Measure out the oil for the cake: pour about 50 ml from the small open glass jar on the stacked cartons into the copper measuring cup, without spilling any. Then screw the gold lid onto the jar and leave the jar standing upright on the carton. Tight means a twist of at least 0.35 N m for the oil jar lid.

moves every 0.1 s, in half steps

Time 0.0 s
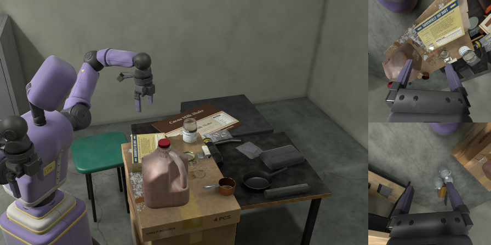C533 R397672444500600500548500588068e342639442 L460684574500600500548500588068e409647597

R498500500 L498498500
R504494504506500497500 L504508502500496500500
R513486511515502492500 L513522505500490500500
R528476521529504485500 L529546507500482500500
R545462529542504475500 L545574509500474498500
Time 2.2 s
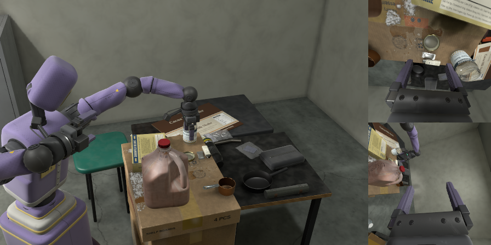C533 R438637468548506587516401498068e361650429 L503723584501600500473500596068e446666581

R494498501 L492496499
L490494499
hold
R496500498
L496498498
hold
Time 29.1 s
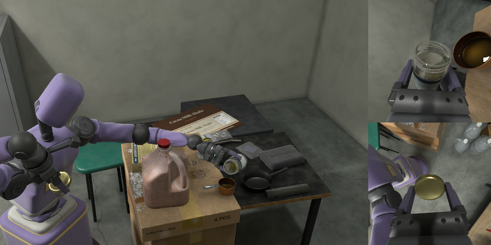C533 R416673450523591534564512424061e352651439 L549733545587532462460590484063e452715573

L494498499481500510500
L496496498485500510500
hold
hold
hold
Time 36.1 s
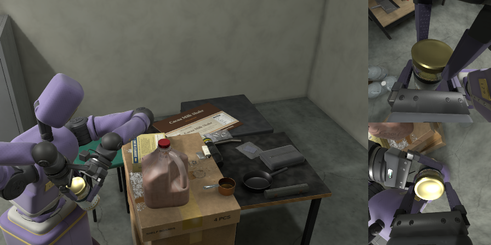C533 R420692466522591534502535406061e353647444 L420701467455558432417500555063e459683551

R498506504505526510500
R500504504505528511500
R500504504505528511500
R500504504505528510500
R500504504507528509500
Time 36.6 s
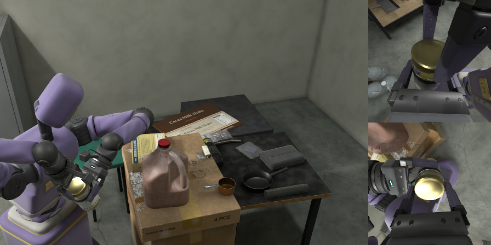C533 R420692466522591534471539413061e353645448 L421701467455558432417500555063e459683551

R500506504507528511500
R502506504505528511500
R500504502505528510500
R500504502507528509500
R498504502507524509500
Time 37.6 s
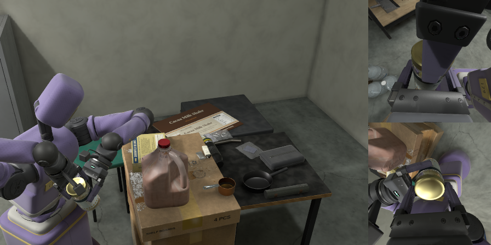C533 R420692466522591534441540430061e353644448 L421701467455559432417500555063e459683551

R498504502500502500500
R498504502503514506500
R500504502505524510500
R500504502507526509500
R500504502507528509500
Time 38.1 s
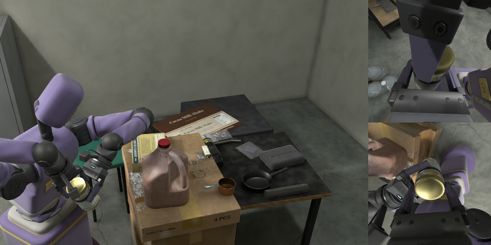C533 R420692466522591534427539443061e353644448 L421701467455559432416500555063e459683551

R498502502507528511500
R498502502507528511500
R500504502507528509500
R500504502505528510500
R500502502505528511500
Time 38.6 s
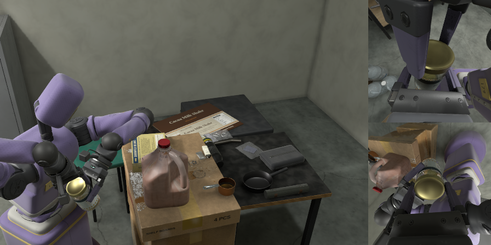C533 R420692466522591534411533468061e353644448 L420701467455558432417500555063e459683551

R498502502507526509500
R498504502505518506500
R498504502503512506500
R500502502503510506500
R500502502502510504500
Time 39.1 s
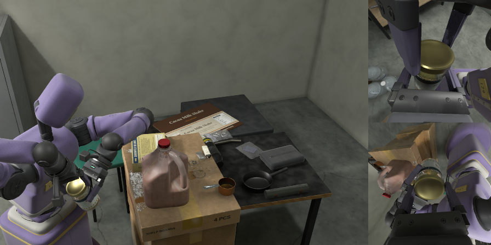C533 R420692466522591534406529482061e353644448 L420701467455558433417499555063e459683551

R500504502502510504500
R498504502502512504500
R500502502502512504500
R498498502500496498500 L498498502500500500500
hold
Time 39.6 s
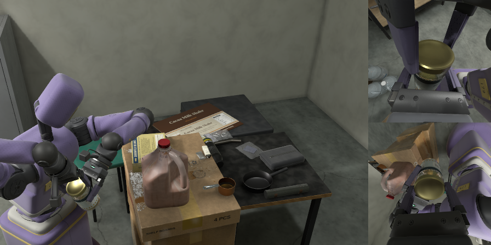C533 R420692466522591534405528487061e353645448 L420701467455558432417500555063e459683551

R498500502
hold
hold
R498498502500508504500e510500495
R498498502505518508500e509504491
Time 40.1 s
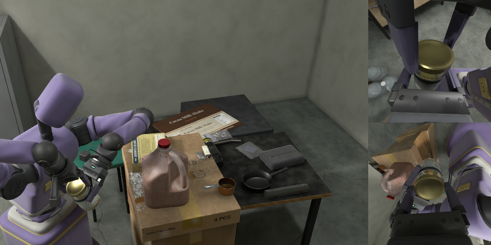C533 R420692466522591534404527491061e353645447 L420701467454558433417499556063e459683551

R498500500507526509500e509506489
R498498500507526509500e509506491
R498498500505522508500e509502493
R498498502505520508500
hold
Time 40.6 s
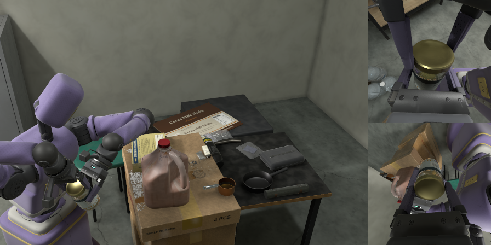C533 R420692466522591534402520510062e353646446 L420701467453558434418498557063e459683551

hold
R500498500500504500510
hold
hold
R498498502
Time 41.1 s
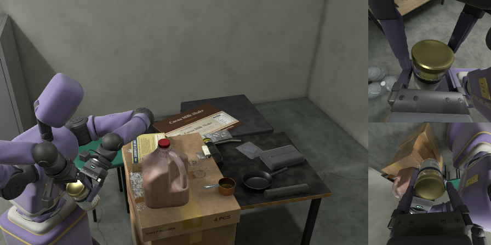C533 R420692466522591534403520511068e353646446 L420701467454558433417499556063e459683551

Re509504493
R496490498
R493478493e503508490 L501496506500502502500
R489468489e502512484 L508486521
R488464485e502512480 L516476536
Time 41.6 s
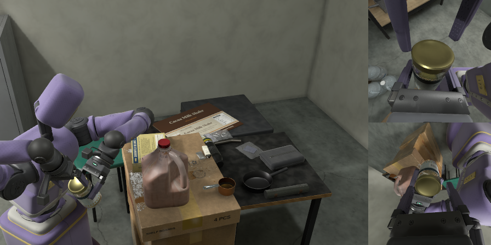C533 R419688464522591534403520512068e352647444 L421700469453558433417498556063e459684553

R486468483e504514479 L526464556500500498500
R486476483e504514479 L536458571498498498500
R488484485e504514483 L543460582496492500500
R488488485e504510485 L546466586496486502500
R491490487e505506491 L546470586492476505500
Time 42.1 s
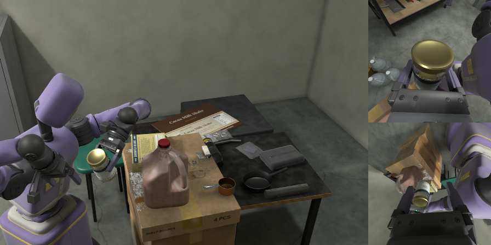C533 R416681459523591534403520512068e350651439 L433689491459555427413500549063e454686573

R493492491e506502495 L546476586490468505500
L550480587490462503500
R496498498 L552484589490460503500
L552490591490462503500
L552492591490462501500
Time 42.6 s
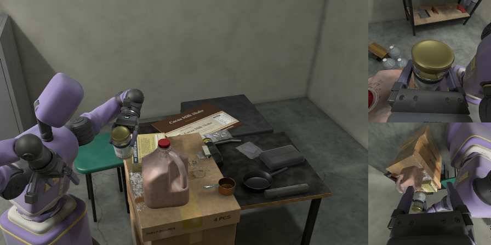C533 R415680458522591534403520512068e350652438 L447685515487546412401500515063e434692598

L554496591492462501500
L554500591492462501500e429522534
L554504591490462499500e436522523
L554506593490462497500e441518516
L554510593492464497500e449514512
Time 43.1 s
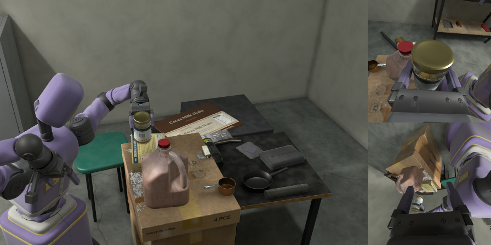C533 R415680458522591534403519512068e350652438 L461686539516538409402500483063e413698607

L554514593492464497500e458510507
L556518592492462497500e466512504
L556522592492462497500e472516503
L554524591491462495500
L554528591491460495500
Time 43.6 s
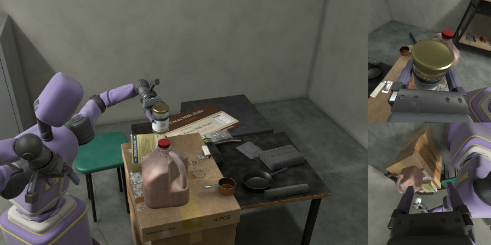C533 R415680458522591534403520512068e350652438 L478693567551528419415500447063e403702608

L554534591491460495500
L554536591493460493500
L552540587495460494500
L550546587498458496500
L549552585500460496500
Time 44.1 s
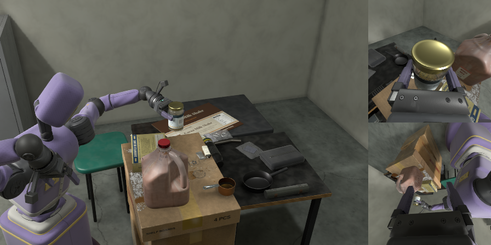C533 R415680458522591534403520512068e350652438 L493705592579521442441500420063e401705608

L547558581500464498500e522520496
L542566574500472500500e531528493
L537570566500482500500
L532572557500490500500
L527570545
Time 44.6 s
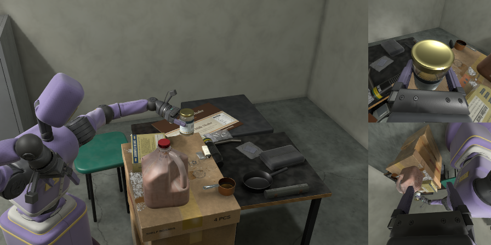C533 R415680458522591534403520512068e350652438 L504724610588520457456500410063e410713606

L520562532
L512552521
L505540513
L501528508
L498514502
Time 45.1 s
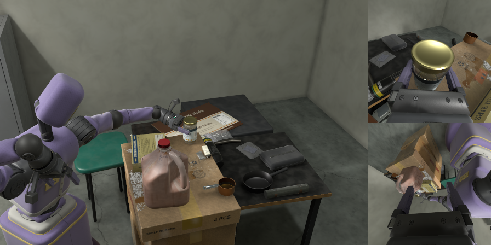C533 R415680458522591534403520512068e350652438 L507736615588520457456500410063e421716602

L498506500
L498502498
hold
hold
hold
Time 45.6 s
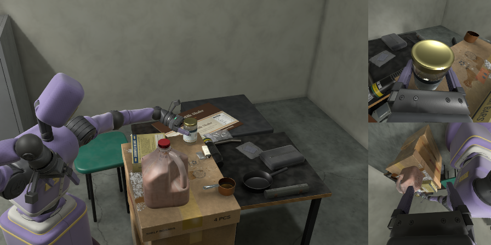C533 R415680458522591534403519512068e350652438 L507738615588521457456500410063e422717601

hold
hold
R496500498 L494494497
hold
hold
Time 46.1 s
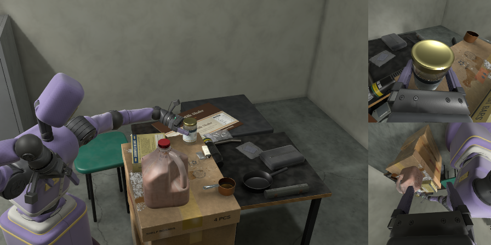C533 R415681458522591534403519512068e350652438 L507738615588521457456500410063e421717601

hold
L498496498500500500510
hold
hold
hold
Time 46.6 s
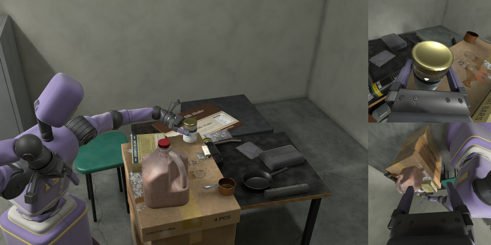C533 R415681458522591534403520512068e350652438 L507737615588521457456500410068e421717601

L496498498
L488492503
L479484508
L463468514
L452452519
